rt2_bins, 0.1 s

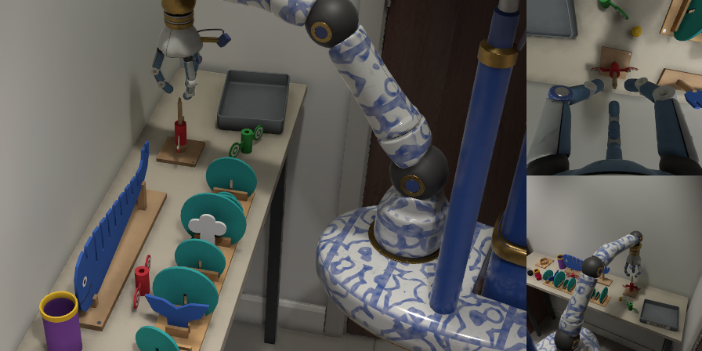R 584 2 170, -1 0 -100, 10 100 0, 35, tips 0 -26 146, 22 12 146, -22 12 146. Base. Camera -233 1362 1135, 33 -73 -60, -90 -44 3

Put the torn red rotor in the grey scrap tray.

0 128 128 115 127 127 127 192 128 128 128 128 128 128 128 128 128 128 128 128
